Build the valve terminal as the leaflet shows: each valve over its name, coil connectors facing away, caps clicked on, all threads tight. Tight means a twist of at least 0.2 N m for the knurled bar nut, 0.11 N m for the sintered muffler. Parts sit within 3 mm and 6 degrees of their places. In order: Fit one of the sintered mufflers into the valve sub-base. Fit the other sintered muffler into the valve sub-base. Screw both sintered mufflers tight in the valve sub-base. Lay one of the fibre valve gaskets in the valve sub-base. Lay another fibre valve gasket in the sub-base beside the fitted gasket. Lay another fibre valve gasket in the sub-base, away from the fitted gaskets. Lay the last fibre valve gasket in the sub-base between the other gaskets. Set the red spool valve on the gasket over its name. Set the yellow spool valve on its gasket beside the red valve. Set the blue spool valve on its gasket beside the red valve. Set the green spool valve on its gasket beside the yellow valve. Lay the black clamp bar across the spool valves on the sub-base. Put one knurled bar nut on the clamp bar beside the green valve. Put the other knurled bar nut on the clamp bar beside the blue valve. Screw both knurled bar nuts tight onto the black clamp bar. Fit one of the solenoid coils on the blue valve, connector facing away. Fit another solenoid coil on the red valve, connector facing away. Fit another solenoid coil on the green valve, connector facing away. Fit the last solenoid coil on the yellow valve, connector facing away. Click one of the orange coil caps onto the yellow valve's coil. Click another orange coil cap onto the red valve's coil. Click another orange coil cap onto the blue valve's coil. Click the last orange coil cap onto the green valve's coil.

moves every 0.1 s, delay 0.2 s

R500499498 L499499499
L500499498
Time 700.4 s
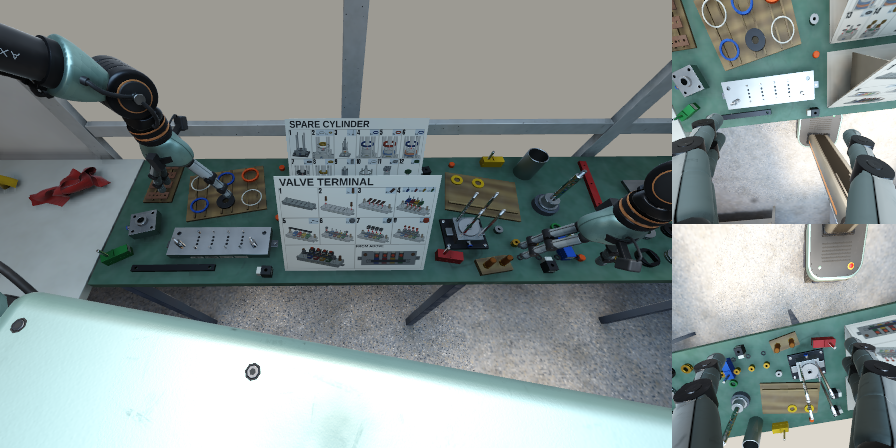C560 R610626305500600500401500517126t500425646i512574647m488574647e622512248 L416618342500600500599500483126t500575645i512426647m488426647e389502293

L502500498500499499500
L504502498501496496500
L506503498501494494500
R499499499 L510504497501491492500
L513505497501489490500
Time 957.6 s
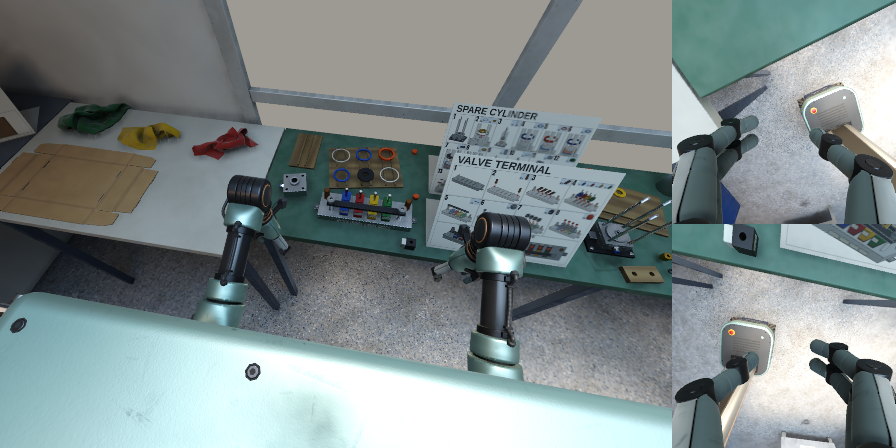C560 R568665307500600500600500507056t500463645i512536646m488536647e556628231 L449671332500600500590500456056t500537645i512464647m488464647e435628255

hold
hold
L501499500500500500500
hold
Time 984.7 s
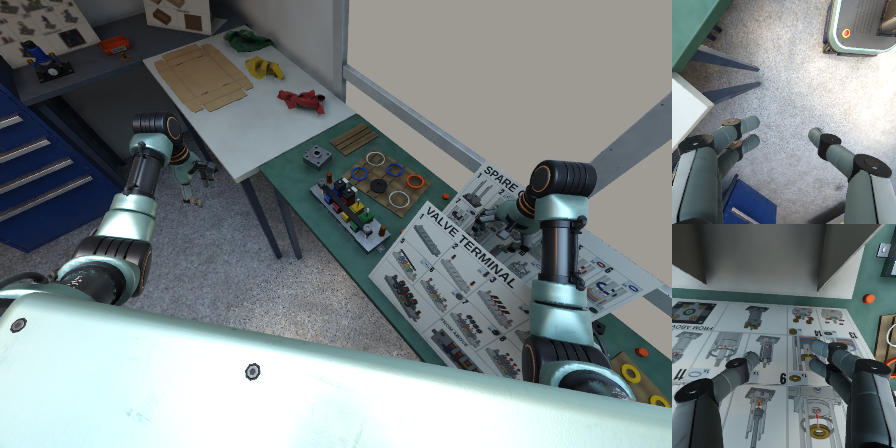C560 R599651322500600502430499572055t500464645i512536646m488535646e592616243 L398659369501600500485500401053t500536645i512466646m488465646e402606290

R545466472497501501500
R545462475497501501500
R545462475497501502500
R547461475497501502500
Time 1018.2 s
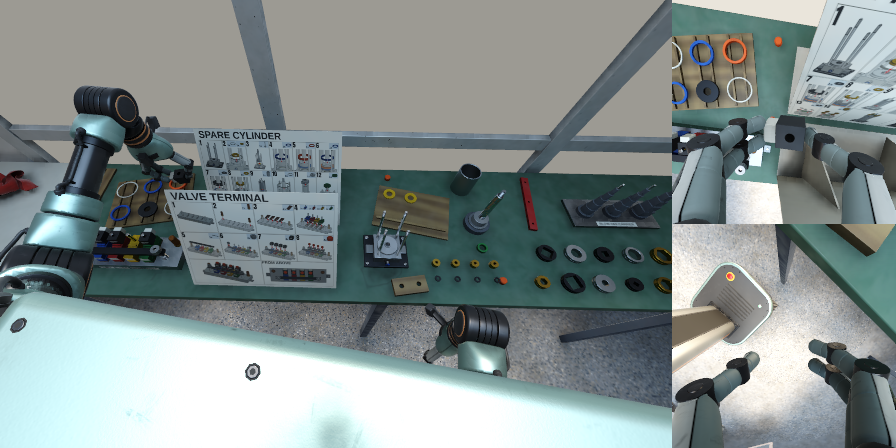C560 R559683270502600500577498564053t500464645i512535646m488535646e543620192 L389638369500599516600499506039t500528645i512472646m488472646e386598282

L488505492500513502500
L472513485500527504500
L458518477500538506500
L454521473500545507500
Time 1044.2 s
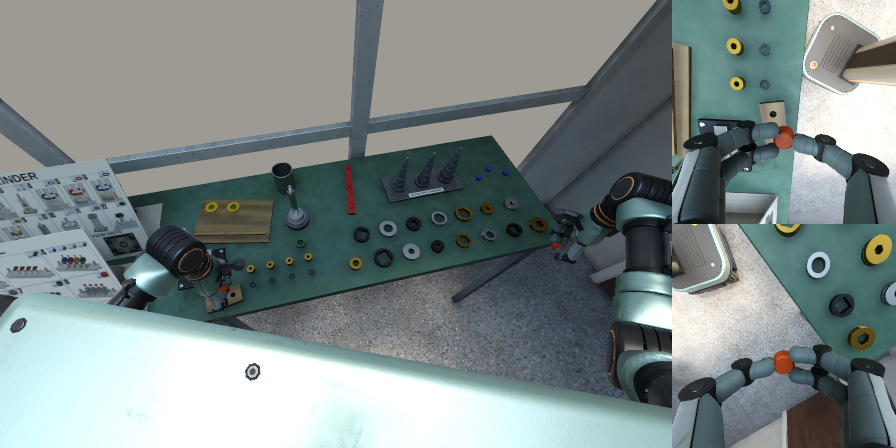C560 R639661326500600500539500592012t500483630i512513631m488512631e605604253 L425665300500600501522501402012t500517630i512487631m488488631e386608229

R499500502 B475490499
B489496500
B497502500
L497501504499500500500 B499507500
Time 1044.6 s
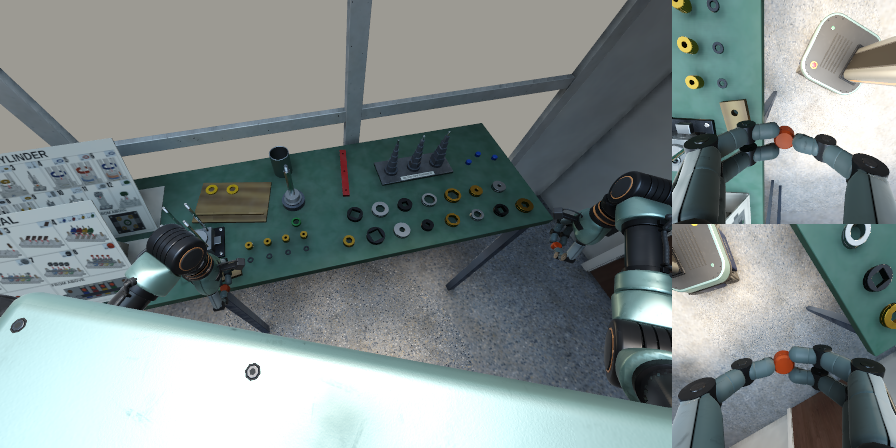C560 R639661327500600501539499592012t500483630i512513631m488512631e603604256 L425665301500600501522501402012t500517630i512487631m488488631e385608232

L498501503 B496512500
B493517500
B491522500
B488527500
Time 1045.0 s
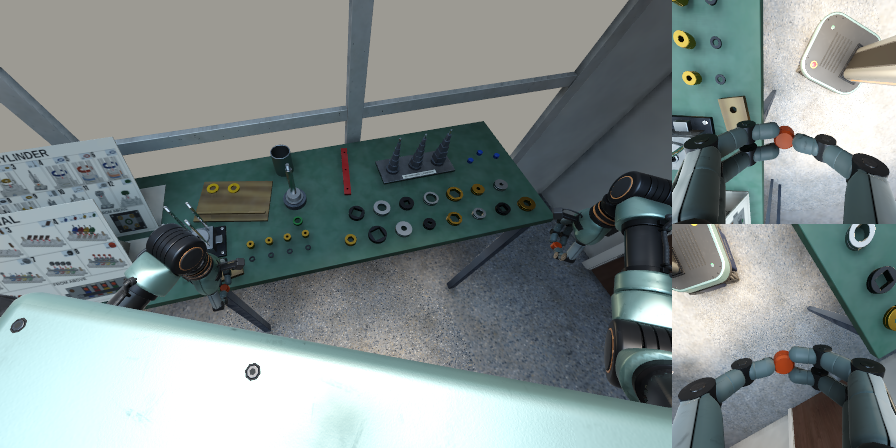C560 R639661325500600500539500592012t500483630i512513631m488512631e602603252 L425665299500600500522500402012t500517630i512487631m488488631e384608228

B486532500
B484537500
B484541500
B482545500
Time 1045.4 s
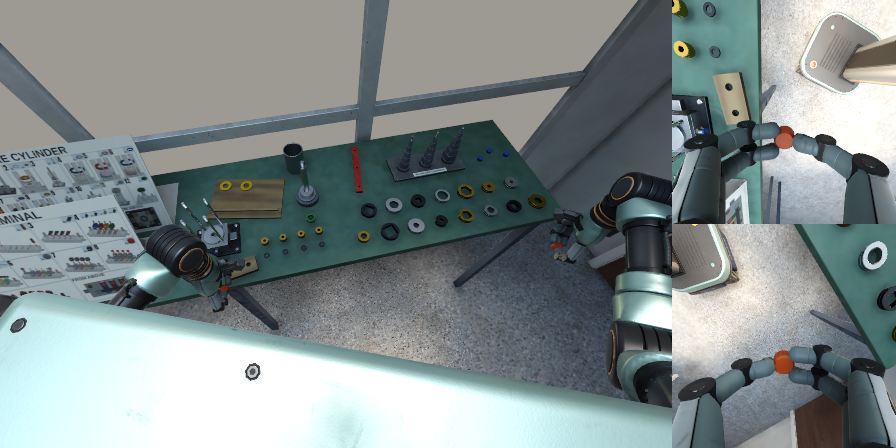C560 R639661326500600500539500592012t500483630i512513631m488512631e601604254 L425665300499600500522501402012t500517630i512487631m488488631e383608230

B480548500
B478553500
B477556500
B476560501
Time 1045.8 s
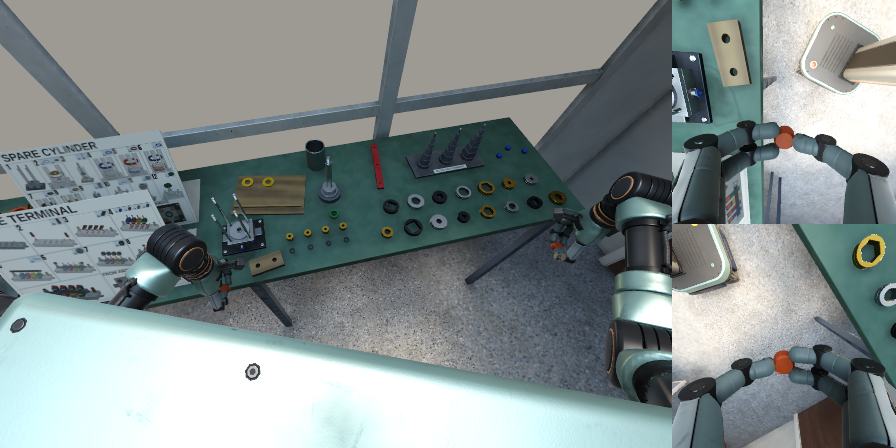C560 R639661326500600500539500592012t500483630i512513631m488512631e601603253 L425665299500600500522500402012t500517630i512487631m488488631e382608229

B474562501
B474563500
B473566500
B472568500
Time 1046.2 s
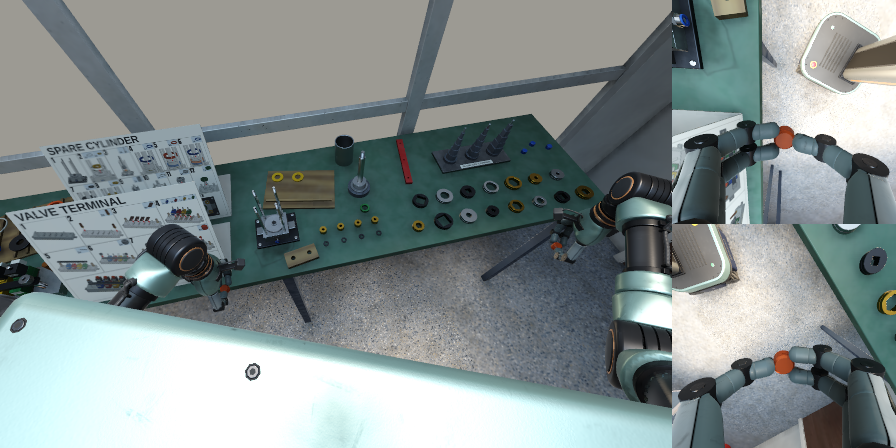C560 R639661326500600500539500592012t500483630i512513631m488512631e601604253 L425665300500600500522500402012t500517630i512487631m488488631e383608229

B473567500
B472568500
B472569500
B471570500
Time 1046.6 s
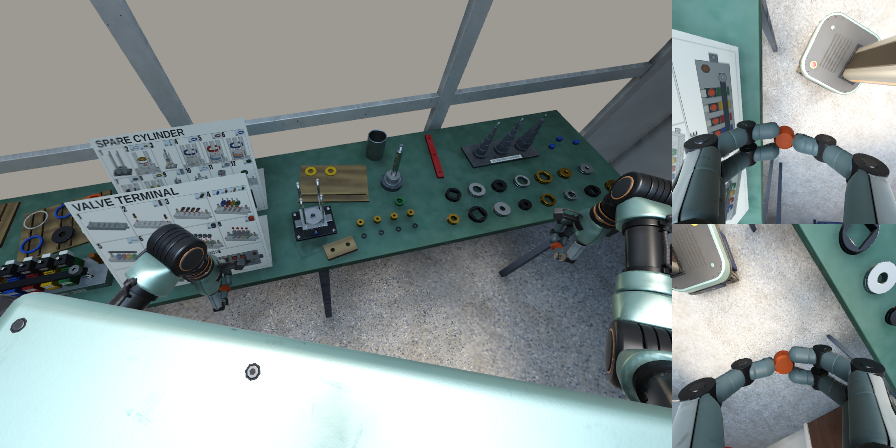C560 R639661326500600500539500592012t500483630i512513631m488512631e601604253 L425665300500600500522500402012t500517630i512487631m488488631e382608230

B472568500
B473566500
B474565500
B474563500
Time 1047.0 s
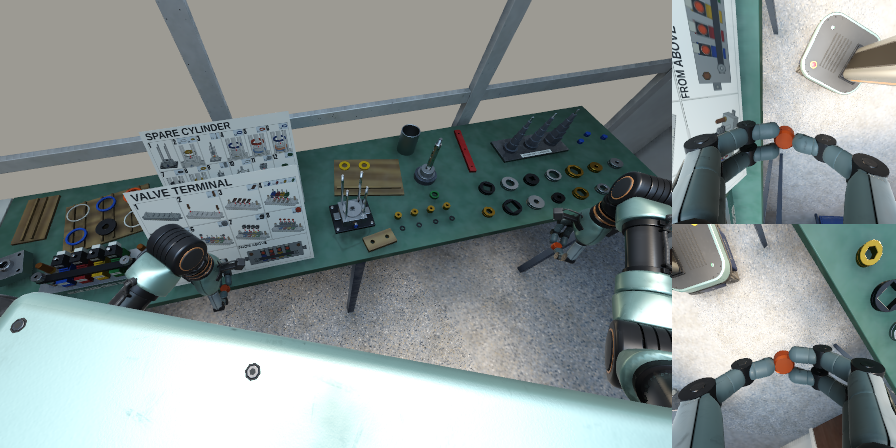C560 R640661326500600500539500592012t500483630i512513631m488512631e601604253 L425665300500600500522500402012t500517630i512487631m488488631e383608229

Rt500504498m500498499 B474562501
B476559501
B477556500
B478554500
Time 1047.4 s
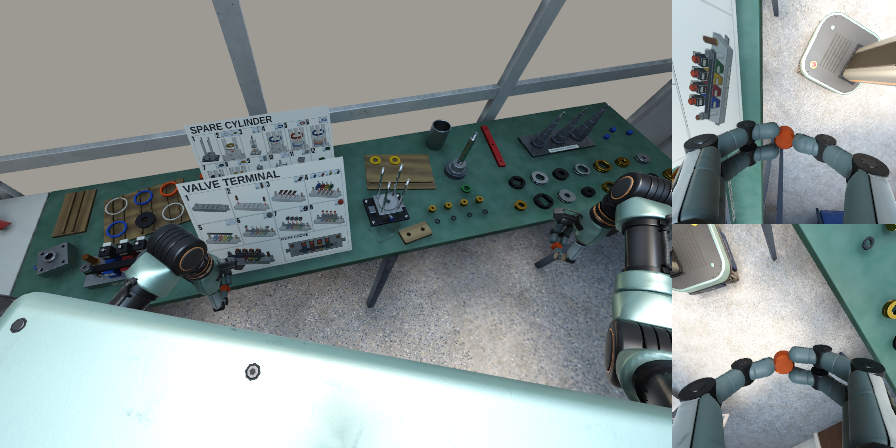C560 R639661326500600500539500592012t500483630i512513631m488512631e601604253 L425665300500600500522500402012t500517630i512487631m488488631e383609230

B480549500
B482545500
Ri500495497m500497498 B483542500
B484538500
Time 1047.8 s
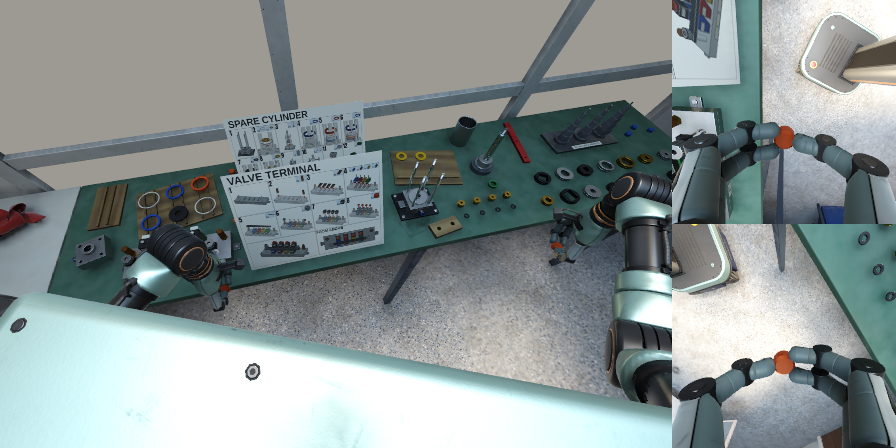C560 R640660326500600500539500592012t500483630i512513631m488512631e603604254 L426665300500600500522500402012t500517630i512487631m488488631e384609230

B486533500
B489528500
B491523500
Rt500504498 B493518500
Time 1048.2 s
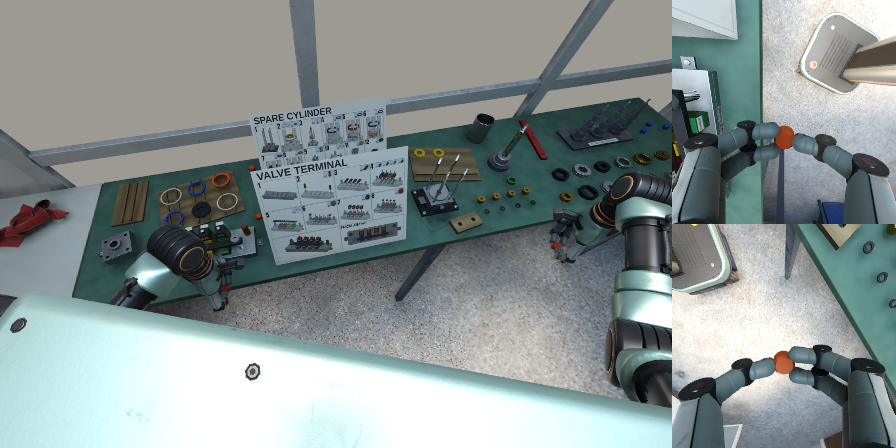C560 R640660326500600500539500592012t500483630i512513631m488512631e604604254 L426665300500600500522500402012t500517630i512487631m488488631e385609230

B495512500
Rm500496498 B497506500
B501503500
Rt500505498 B510504500
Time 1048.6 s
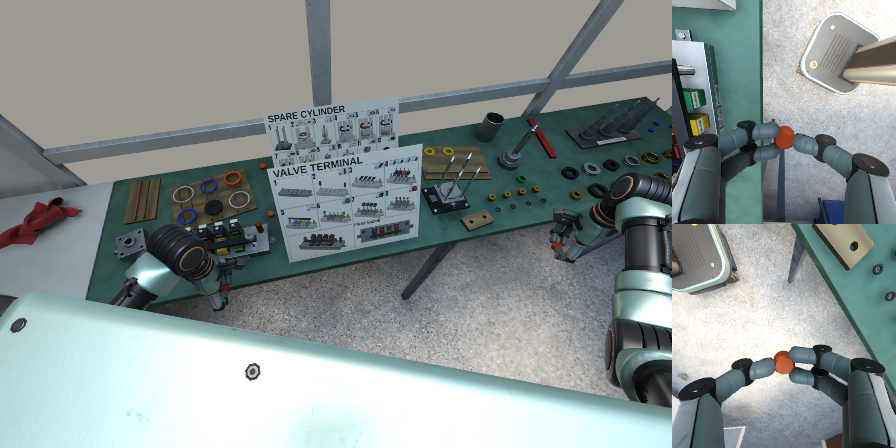C560 R640660326500600500539500592012t500483630i512513631m488512631e605604254 L426665300500600500522500402012t500517630i512487631m488488631e387609230

B522509500
B535514500
Ri500494497 B545519500
B552522500
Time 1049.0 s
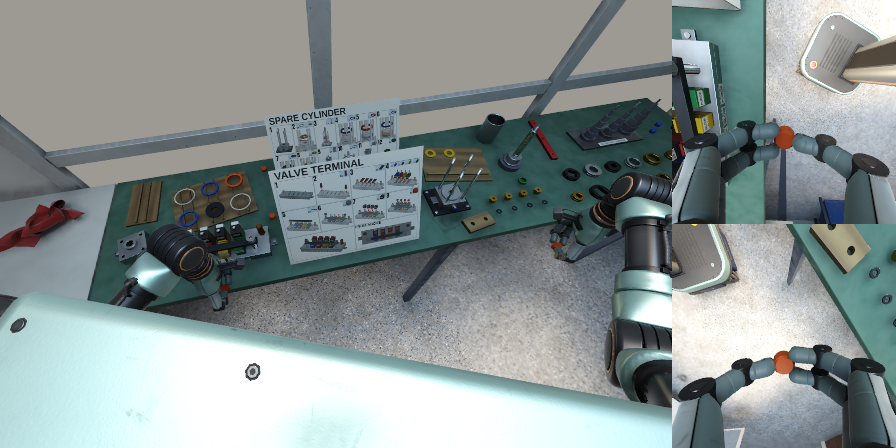C559 R639661327500600501539499592012t500483630i512513631m488512631e603604260 L425664301499600501522501402012t500517630i512487631m488488631e384609236

B556523500
B557523500
B554522500
B547520500
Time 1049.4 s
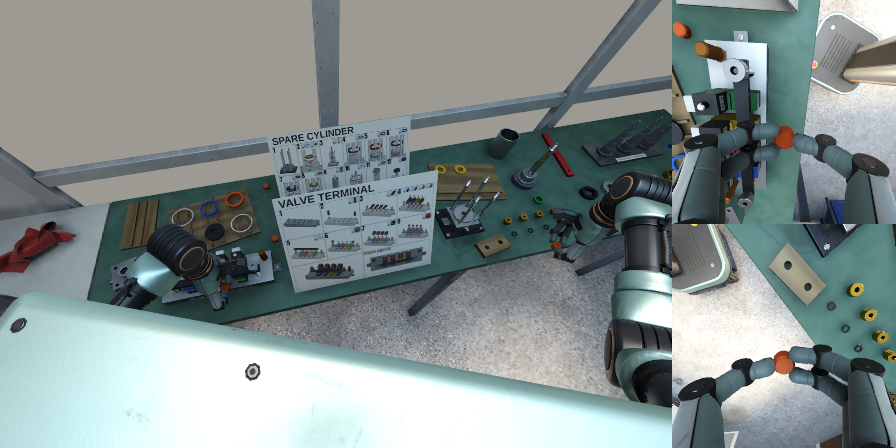C560 R639661326500600500539500592012t500483630i512513631m488512631e604603257 L425665300500600500522500402012t500517630i512487631m488488631e386609233

B539516500
B529512500
B516506500
hold
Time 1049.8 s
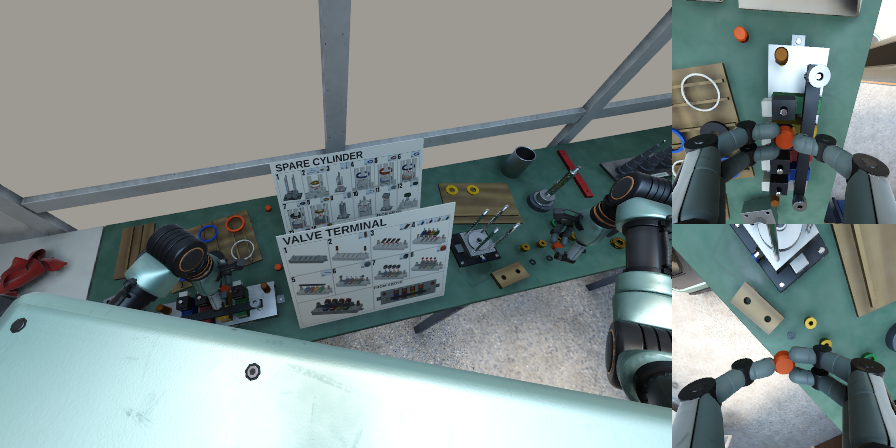C560 R639661325500600500539500592012t500483630i512513631m488512631e605603253 L425665298500600500522500402012t500517630i512487631m488488631e386608230

hold
hold
hold
hold
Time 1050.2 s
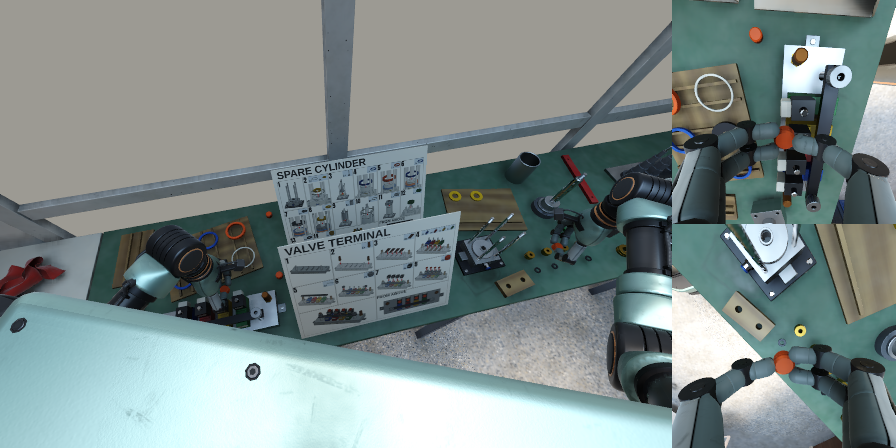C560 R639661325500600500539500592012t500483630i512513631m488512631e604604253 L425665299500600500522500402012t500517630i512487631m488488631e385608230

hold
hold
hold
hold
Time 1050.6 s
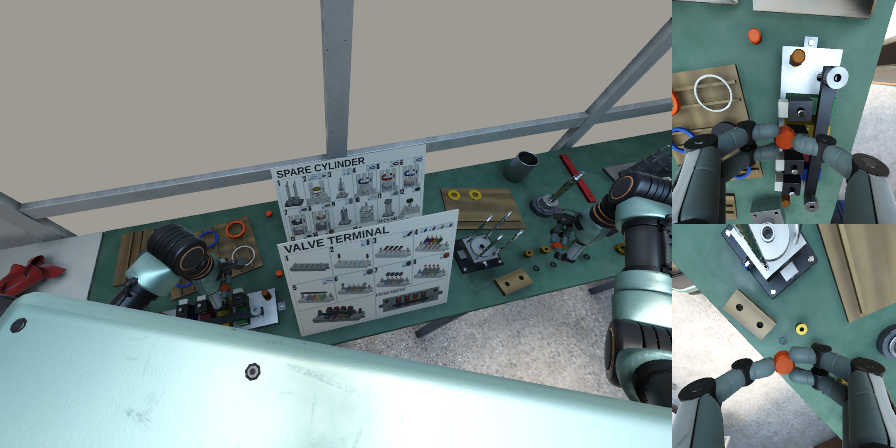C560 R639661326500600500539500592012t500483630i512513631m488512631e604603254 L425665300500600500522500402012t500517630i512487631m488488631e386609230

hold
L494497492501500500500
L488496486
L486495483501500500500
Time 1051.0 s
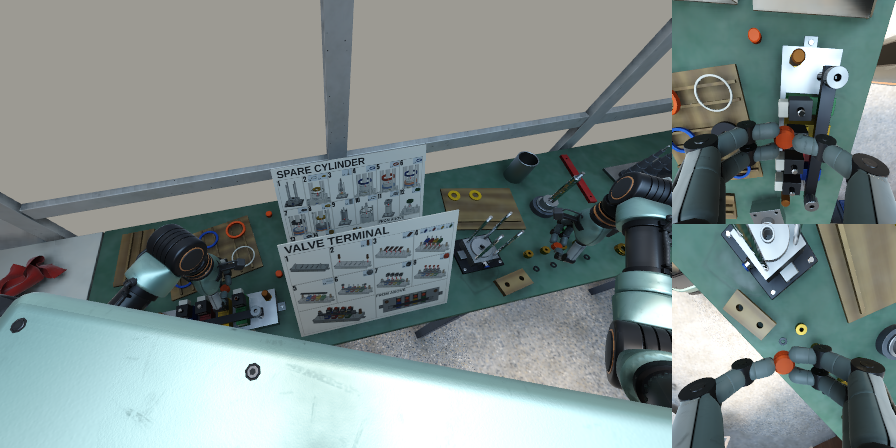C560 R639661326500600500539500592012t500483630i512513631m488512631e604604254 L425665299500600501522501402012t500517630i512487631m488488631e383606230

L488496483501500500500
L493497488
R500499499 L498498495
hold
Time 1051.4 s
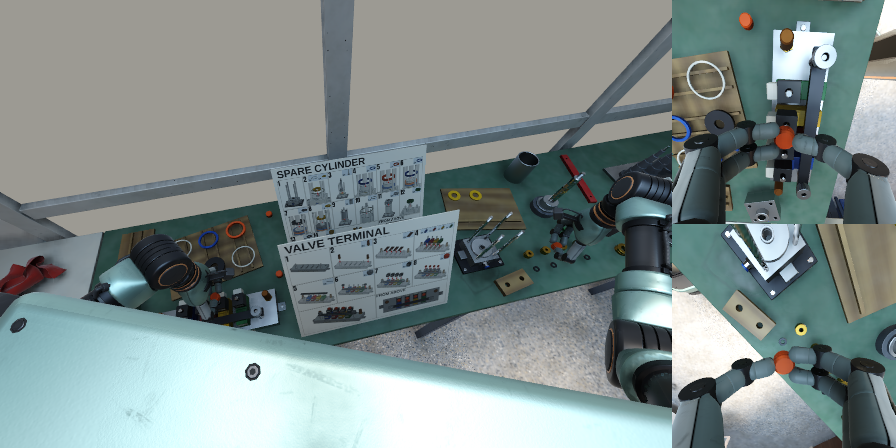C560 R639661326500600500539500592012t500483630i512513631m488512631e605604254 L420663292499600502522502402012t500517630i512488631m488488631e368589233

hold
L499508502
L499515503500501499500
L500515501
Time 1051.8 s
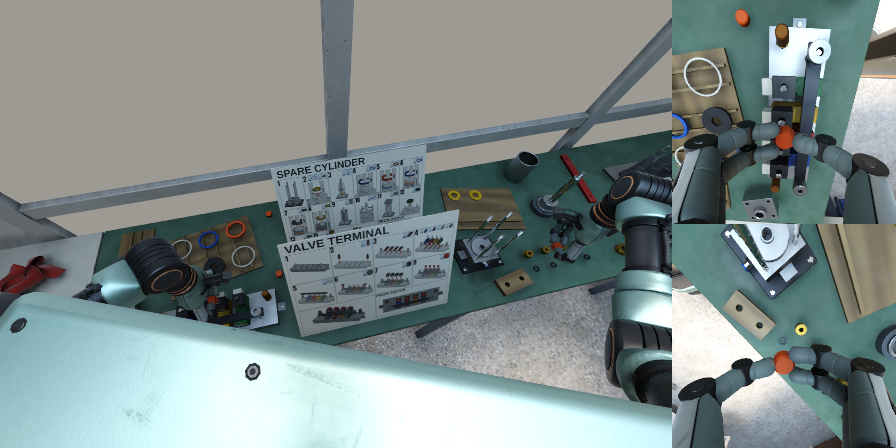C560 R639661326500600500539500592012t500483630i512513631m488512631e604603254 L420663292499600502522502402012t500517630i512488631m488488631e369590232

L500511499
L500509499
L500508499
hold
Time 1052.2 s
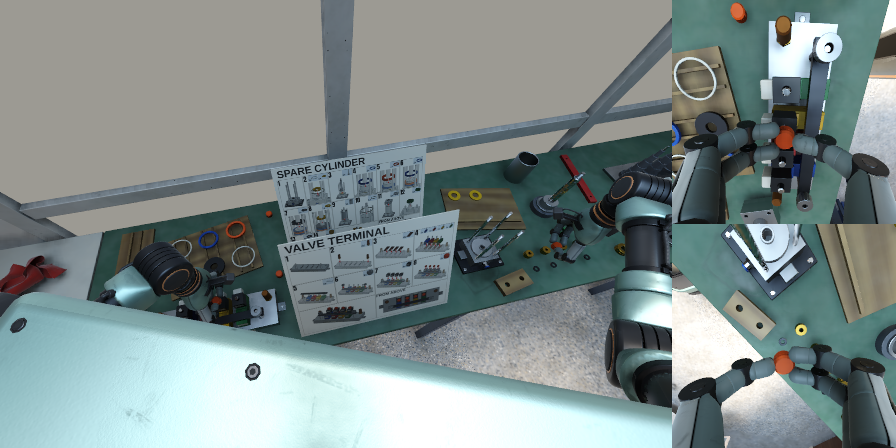C560 R639661326500600500539500592012t500483630i512513631m488512631e604604254 L420670293500600502521502402012t500517630i512488631m488488631e376597227

hold
hold
L500501499t500490495i500511492m500509494
L500503499t500482489i500518487m500515490
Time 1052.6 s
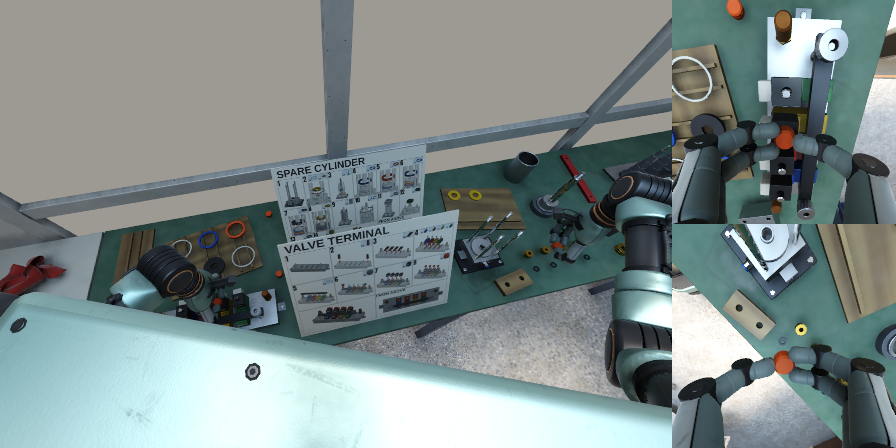C560 R639661326500600500539500592012t500483630i512513631m488512631e604604254 L420671293500600502521502402012t500517630i512488631m488488630e377599226

L499506499t500476484i500522484m500520486
L499509499
L499513499
L500515499t500476482i500521487m500520488
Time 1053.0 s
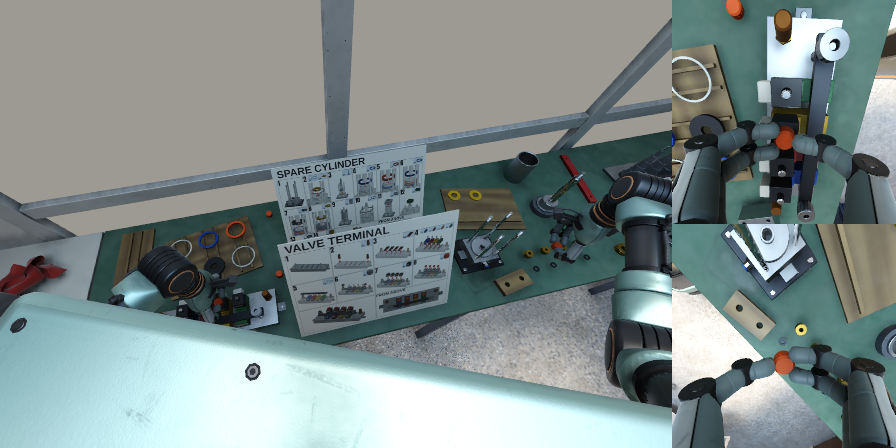C560 R639661326500600500539500592012t500483630i512513631m488512631e604604255 L420672294500600502521502402012t500517630i512487630m488488630e378600226

L499515499500499500500
hold
L499508500
L499503499
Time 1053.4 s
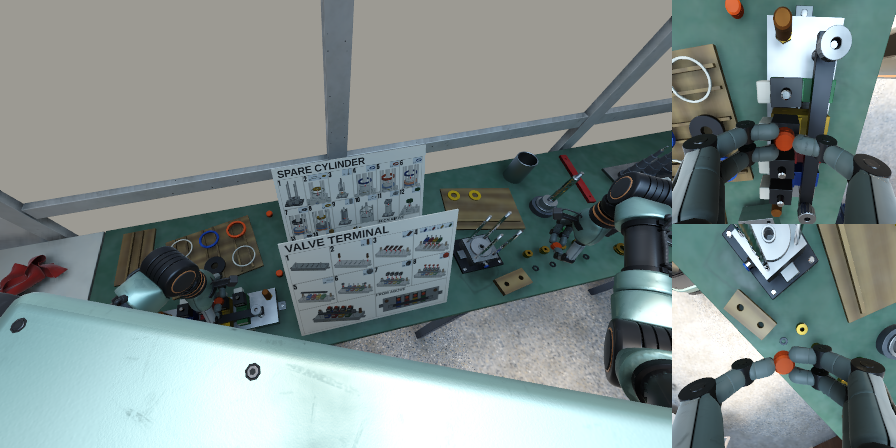C560 R639661327500600501539500592012t500483630i512513631m488512631e604604256 L420673294500600503521503402012t500517628i512487629m488488628e379601226

L499499499
L500496499
L500496499
L500496499
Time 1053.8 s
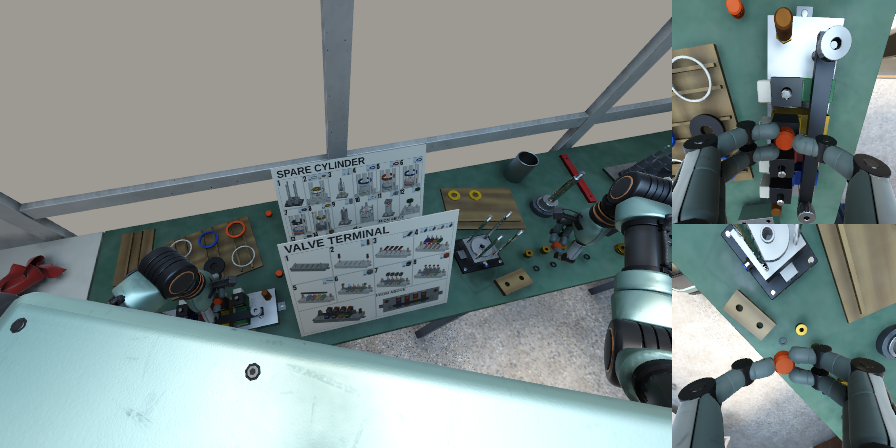C560 R639661326500600500539500592012t500483630i512513631m488512631e604604254 L420672293500600502521502402012t500517629i512488631m488488630e378599226

hold
hold
L500498500t500481487i500517489m500516490
L500499500t500493496i500506497m500506497
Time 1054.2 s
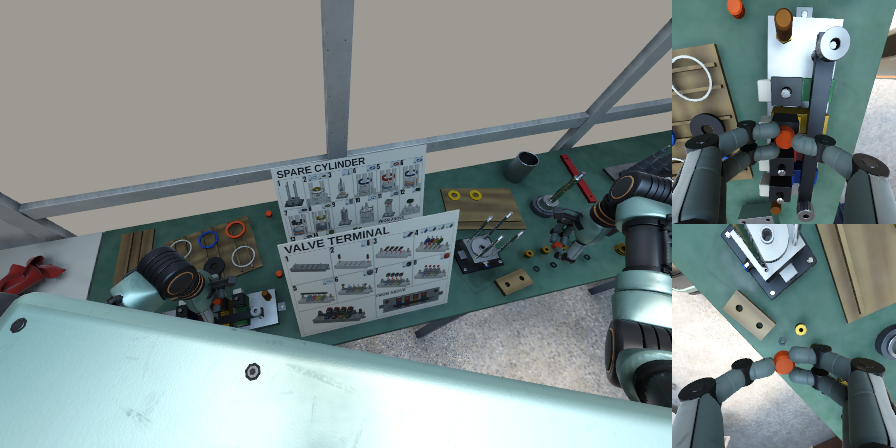C560 R639660326500600500539500592012t500483630i512513631m488512631e604603254 L420672293500600502521502402011t500516630i512488632m488488631e378599226

Lt500501500i500499500m500499500
Lt500502500i500498500m500498500
Lt500504500i500496500m500496500
L500498501t500504500i500495500m500495500
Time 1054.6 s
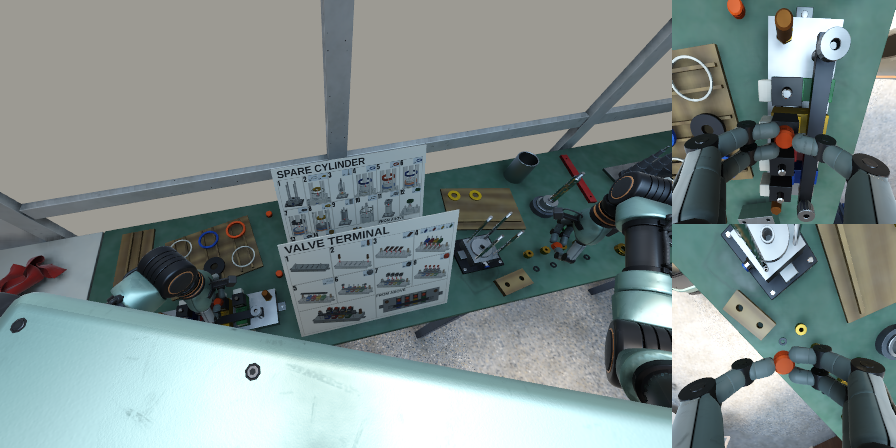C560 R639661326500600500539500592012t500483630i512513631m488512631e604604254 L420672293500600503521502402014t500518630i512487632m488488631e378599226

L499489506t500507499i500492499m500491499
L499480515500501500500t500502499i500497499m500496499
L498481533499503500500t500502499i500495499m500495499
L497486551499503500500m500497500
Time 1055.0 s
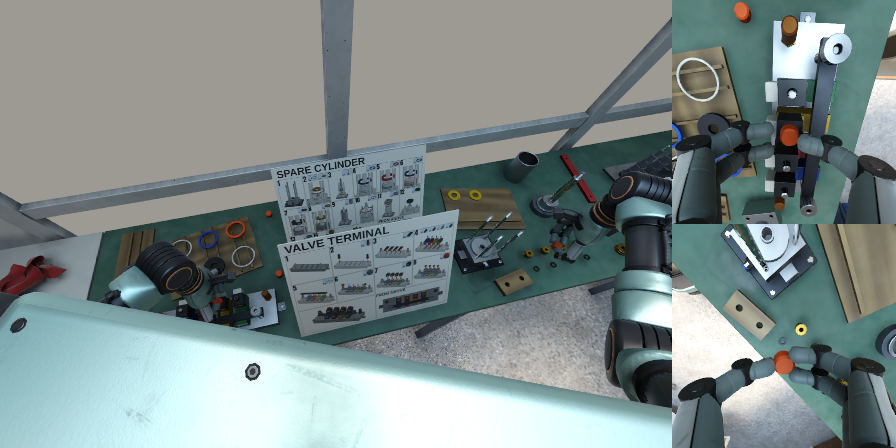C560 R639661326500600500539500592012t500483630i512513631m488512631e604604254 L420667297500600503521503402026t500524629i512480631m488481631e375597231

L498488560500503500500t500501500
L498488560500503500500
L498490559t500500501
L499494560
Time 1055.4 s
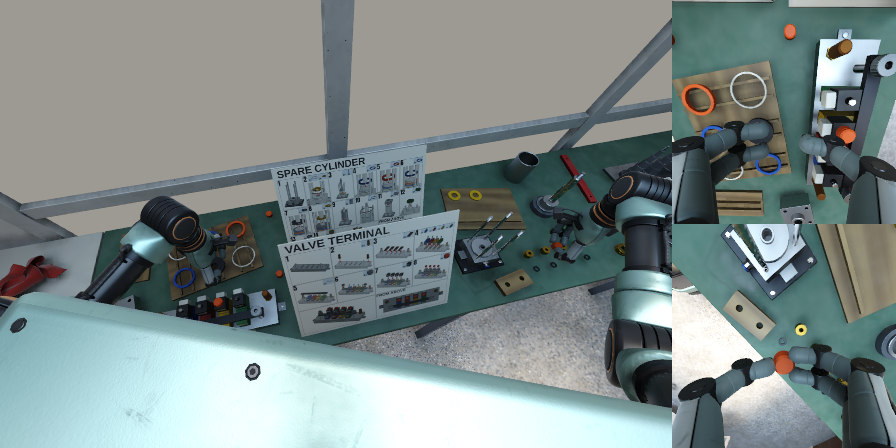C560 R639661326500600500539500592012t500483630i512513631m488512631e604604254 L419662320500600501516501401029t500524629i512477631m488478630e386611247

L503506556500496501500
L509519553500492501500
L518528547500493500500
L525532543
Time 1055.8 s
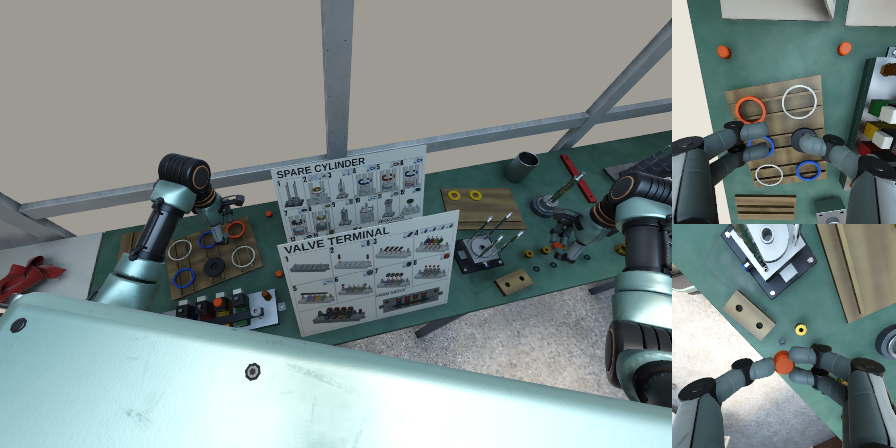C560 R639661326500600500539500592012t500483630i512513631m488512631e604604254 L421665345500600500522500402029t500524630i512477631m488478630e405619268

L530533541501499501500
L530533539
L525527532501501501500
L518521524
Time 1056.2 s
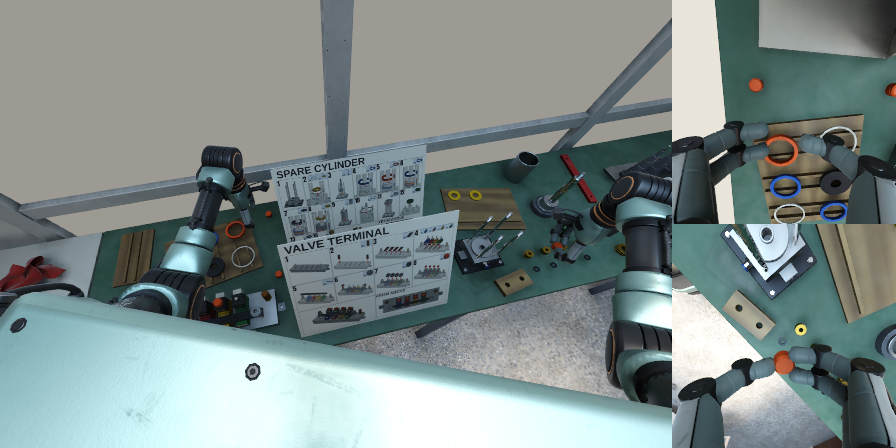C560 R639661326500600500539500592012t500483630i512513631m488512631e604604253 L432678363500600499524499403029t500524630i512477631m488478630e425618284

L509511512
L502503502
L499500499
hold
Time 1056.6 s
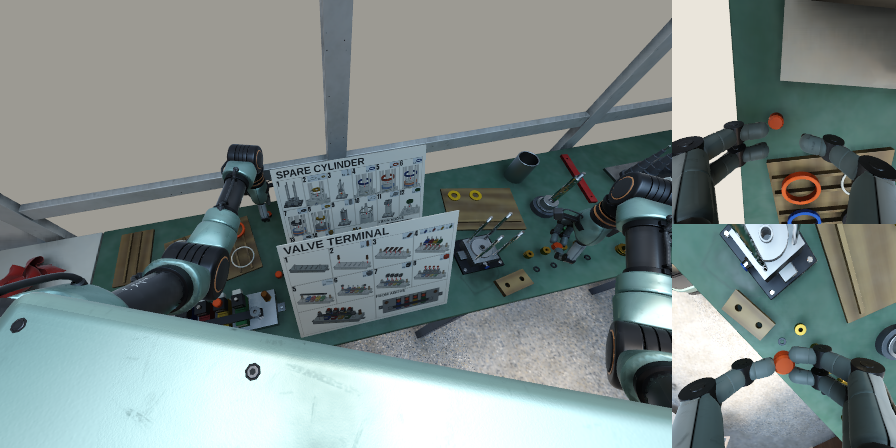C560 R639661325500600500539500592012t500483630i512513631m488512631e604604253 L438684370500600499523500403029t500524630i512477631m488478630e431614291

hold
hold
L499499499
L498504501
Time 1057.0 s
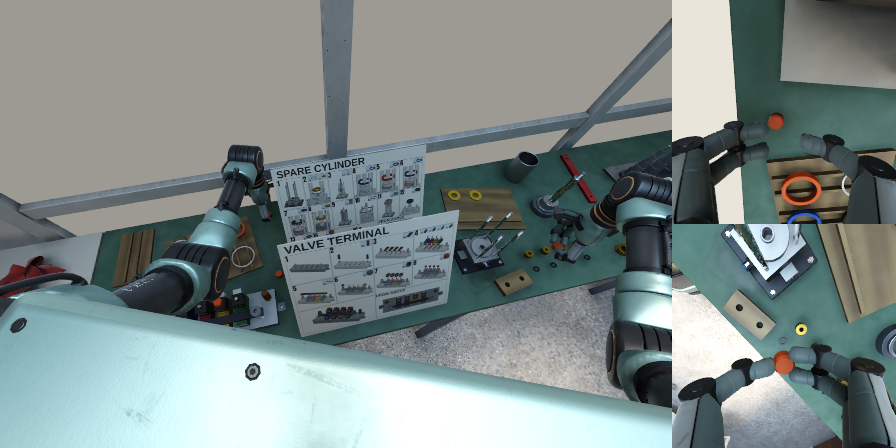C560 R639661326500600500539500592012t500483630i512513631m488512631e604604253 L438684370500600500523500403029t500524630i512477631m488478630e431614291

L497513505
L497519507
L499521505
L499518502t500495500i500505500m500505500
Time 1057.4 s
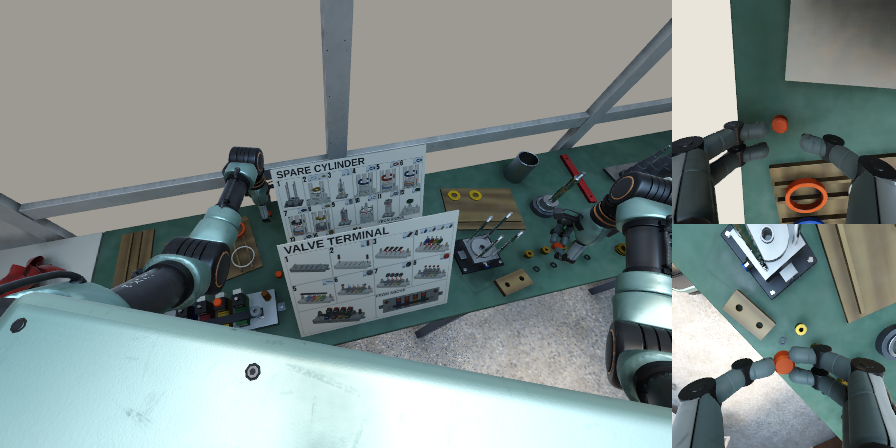C560 R639661326500600500539500592012t500483630i512513631m488512631e604604253 L437689372500600500523500403029t500524630i512477631m488478630e432612295

L499510500
L499503499t500495500i500505500m500505500
Lt500497500i500505500m500505500
L499499498t500498500i500505500m500505500
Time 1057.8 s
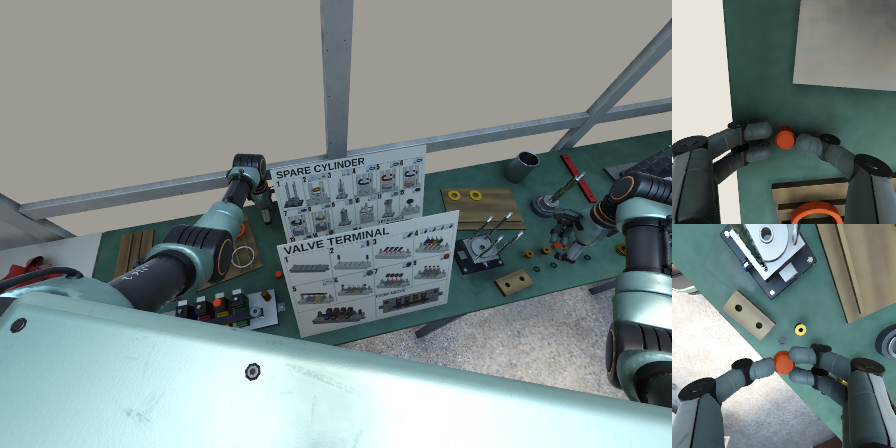C560 R639661325500600500539500592012t500483630i512513631m488512631e604604253 L437695373500600500523500403020t500519630i512482631m488482630e433609298

Lt500497500i500505500m500505500
Lt500497500i500505500m500505500
Lt500501499i500501500m500505500
Lt500499498i500501499m500501499
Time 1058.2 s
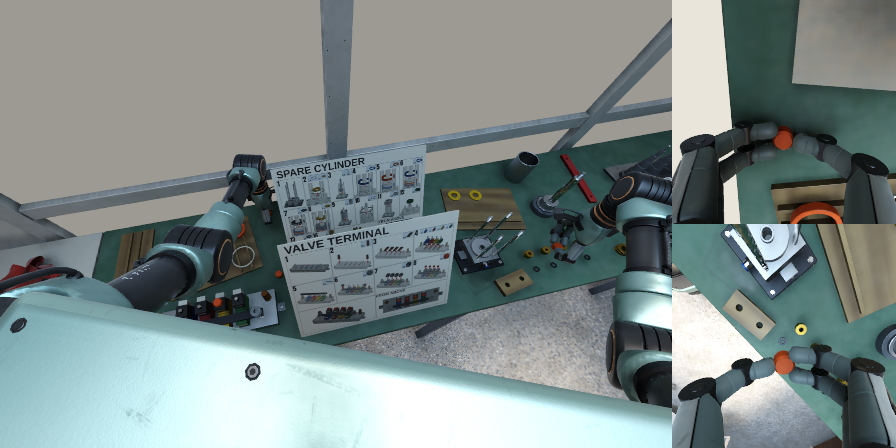C560 R639661325500600500539500592012t500483630i512513631m488512631e604604253 L437695373500600500523500403013t500517630i512486631m488487631e433609298

Lt500497497i500503498m500501498
Lt500496498
Lt500495499m500502499
Lt500496499
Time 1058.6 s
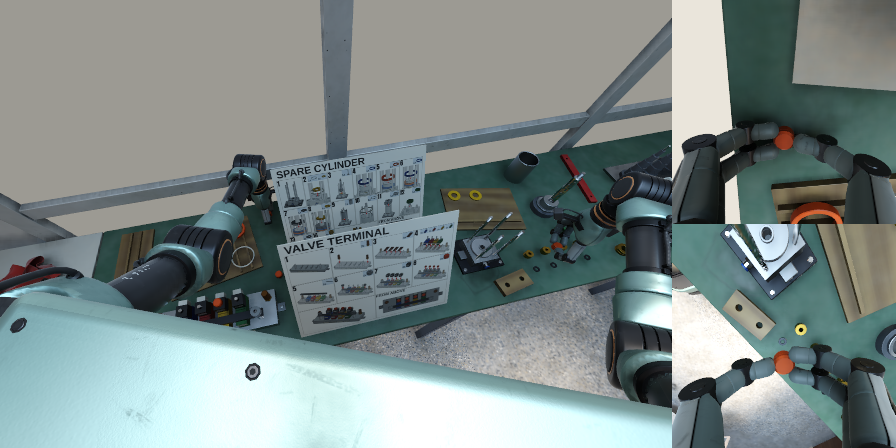C560 R639661325500600500539500592012t500483630i512513631m488512631e604604253 L437695373500600500523500403013t500517629i512487631m488488630e433609298

L498493498i500504498m500503499
L496482495
L489475487
L480475475
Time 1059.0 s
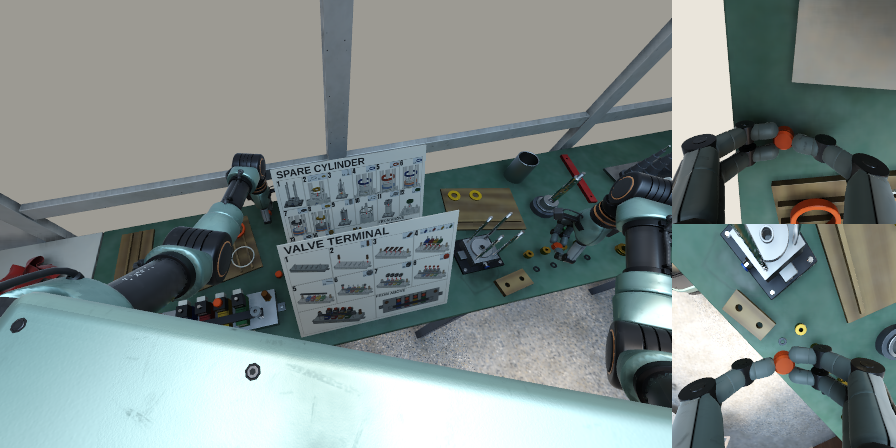C560 R639661325500600500539500592012t500483630i512513631m488512631e604604253 L436691372500600500523500403012t500516629i512486631m488488630e432611295

L473476466t500496498i500505497m500504498
L470476463
L468476462
L467475461
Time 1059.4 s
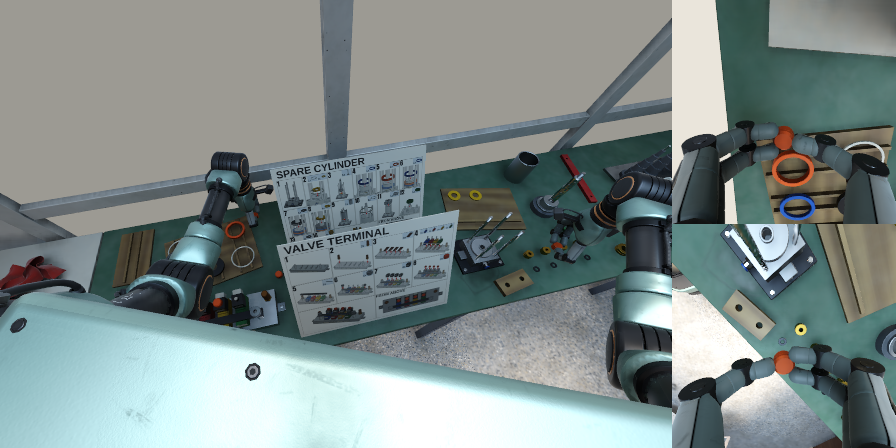C560 R639661325500600500539500592012t500483630i512513631m488512631e604604253 L426681360500600501523501403012t500516629i512487631m488488630e420619280

L468475462
L470476463
L472478465
L477482472
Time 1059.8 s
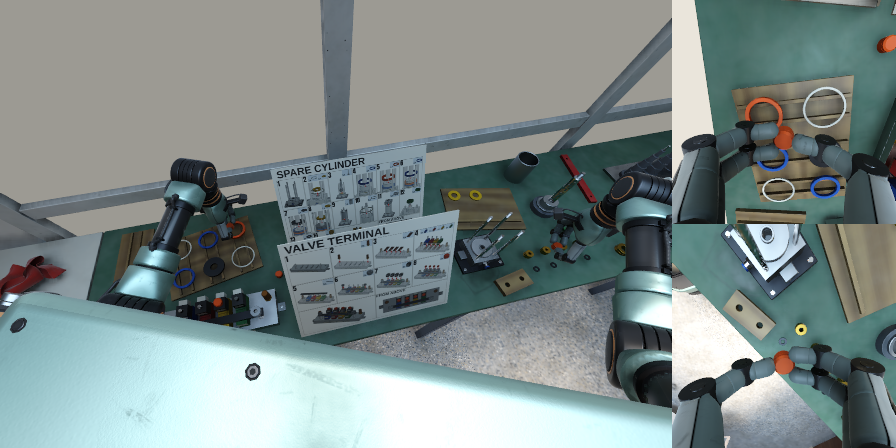C560 R639661326500600500539500592012t500483630i512513631m488512631e604604254 L413670344500600501523501403012t500516629i512487631m488488630e400617265

L485487481
L493493491
hold
hold
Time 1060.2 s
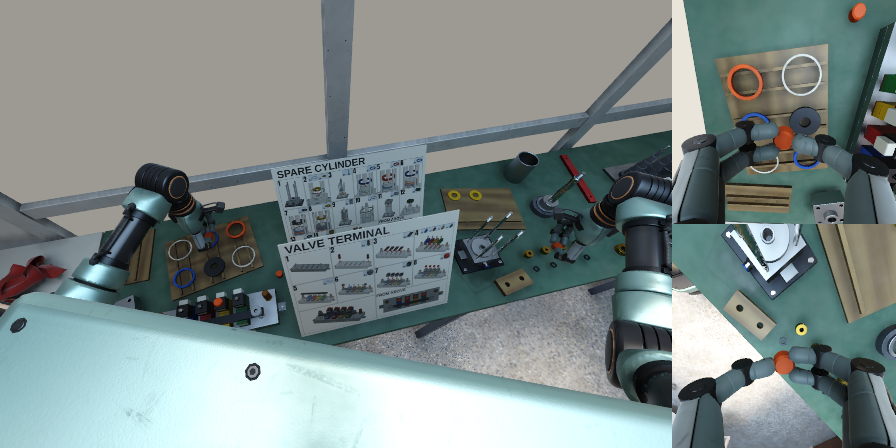C560 R639661326500600500539500592012t500483630i512513631m488512631e605604254 L406665336500600500523500403012t500516629i512487631m488488630e386609259

hold
hold
B494499500
B482496500
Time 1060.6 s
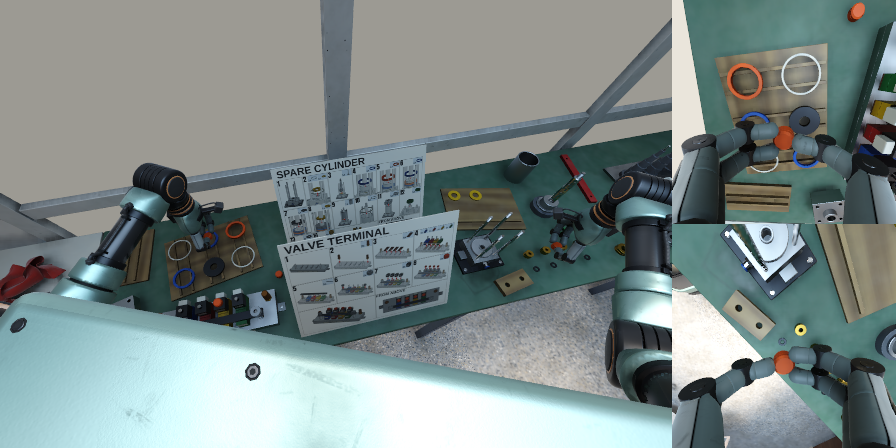C560 R639661326500600500539500592012t500483630i512513631m488512631e604604254 L406665336500600500523500403012t500516629i512487631m488488630e386609259

B468493499
B455490499
B446489499
B443488499
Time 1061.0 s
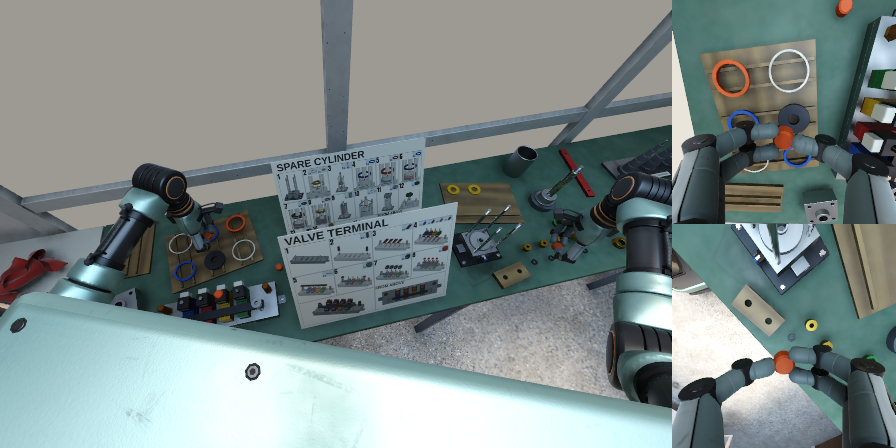C560 R639661324500600500539500592012t500483630i512513631m488512631e605603250 L406665334500600499523499403012t500516629i512487631m488488630e385609255

B442488499
B448489499
B456491500
B469493500
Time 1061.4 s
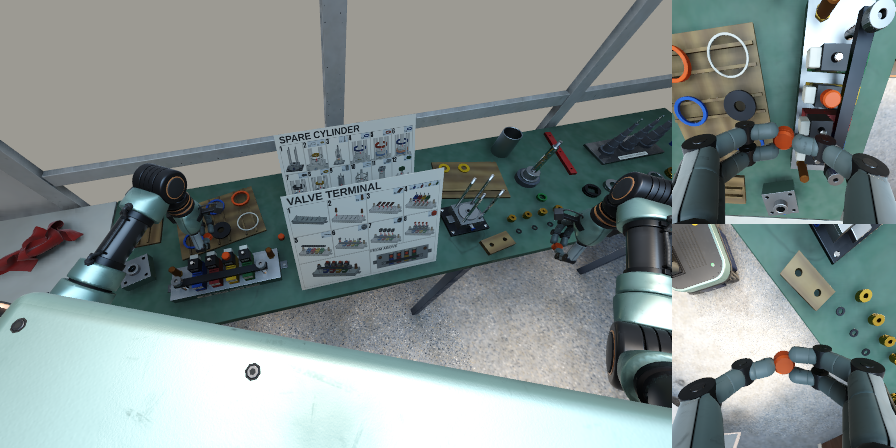C560 R639660326500600501539500592012t500483630i512513631m488512631e604604256 L406665337500600500523500403012t500516629i512487631m488488630e386610261

B484496500
hold
hold
hold
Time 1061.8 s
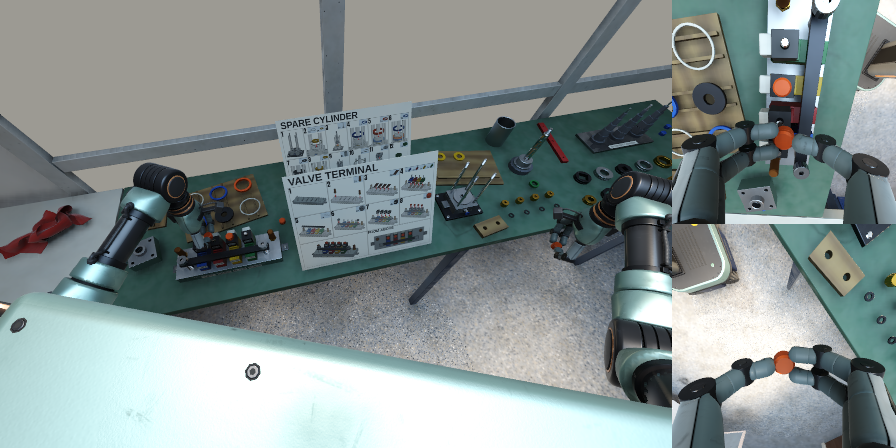C560 R639660327500600501539499592012t500483630i512513631m488512631e604604257 L406664337500600501523501403012t500516629i512487631m488488630e386610261

hold
Lt500496499i500506496m500505497
Rt500504499m500495497
hold
